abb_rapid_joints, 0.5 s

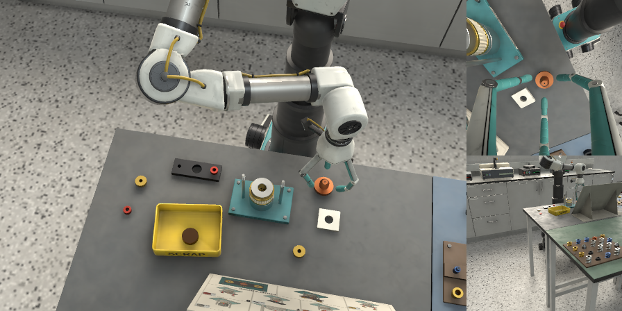R joints 66 7 -112 118 56 -81 -10, 284 130 833, 0 1 -100, -63 78 0, 61, tips 0 -37 200, 32 18 200, -32 18 199. Torso joints 477. Base. Camera 941 133 2065, -46 -17 -87, -33 94 -1
MoveAbsJ [65.7,7.3,-112.4,118.5,55.8,-81.3,-10.3], vmax, fine, tool0;
g_MoveTo 60.9;
Set_thumb [0.0,-37.1,199.6];
Set_index [32.0,18.4,199.6];
Set_middle [-31.7,18.2,199.4];
Set_torso [476.7];
Set_base [0.0,0.0,0.0];

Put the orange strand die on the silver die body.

MoveAbsJ [63.6,7.0,-114.3,115.5,53.4,-79.3,-11.2], vmax, fine, tool0;
Set_thumb [0.0,-37.3,199.8];
Set_index [32.0,18.4,199.7];
Set_middle [-32.0,18.3,199.5];
